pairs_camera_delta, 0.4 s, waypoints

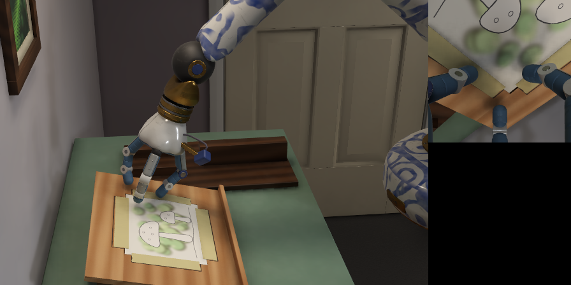R -129 83 1204, -37 87 31, -85 -18 -50, 55, tips 0 -35 146, 31 18 146, -31 18 146. Camera 1472, -1 -90 -43

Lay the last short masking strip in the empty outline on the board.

position x=-1 y=-3 z=+1 rotation rx=-0.2 ry=+1.5 rz=+0.7 grip=+12 thumb thumb_x=+0 thumb_y=-17 thumb_z=+3 index index_x=+0 index_y=+0 index_z=+0 middle middle_x=+0 middle_y=+0 middle_z=+0
